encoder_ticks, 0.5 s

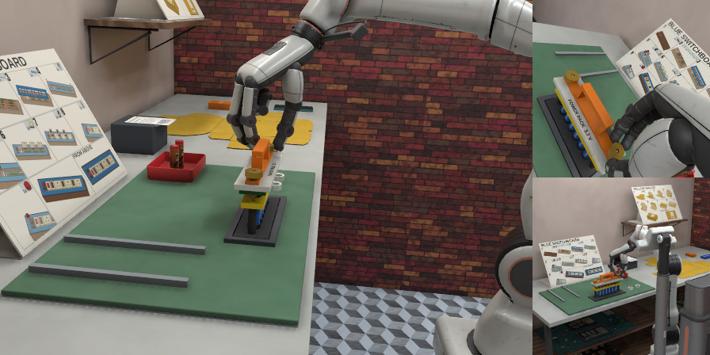R joints 22 -7 92 5 85 -80, 542 -64 131, 0 0 -100, 87 50 0, 23, tips 21 44 177, 34 89 179, 9 88 178, -14 57 94, -30 55 85. Torso joints 196. Base. Camera 439 895 368, 10 -95 -30, -99 -12 4
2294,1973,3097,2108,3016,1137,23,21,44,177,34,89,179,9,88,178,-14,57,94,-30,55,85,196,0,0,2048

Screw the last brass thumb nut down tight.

2243,1913,3157,2026,2879,1466,5,22,53,175,33,84,177,9,84,177,-14,58,88,-30,56,79,196,0,0,2048
